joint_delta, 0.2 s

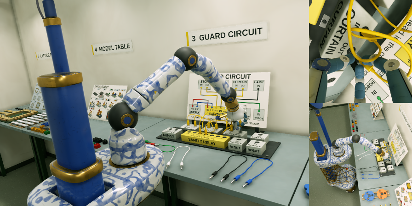R joints 27 52 10 84 35 14 -61, 715 -178 832, 59 5 -80, 80 8 60, 13, tips 0 -20 146, 11 4 145, -11 4 145. Torso joints 499. Base. Camera -553 -697 1322, 73 64 -24, 63 -77 -12

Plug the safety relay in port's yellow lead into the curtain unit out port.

R501497501504500500500487i494498498m505498498 B500500500
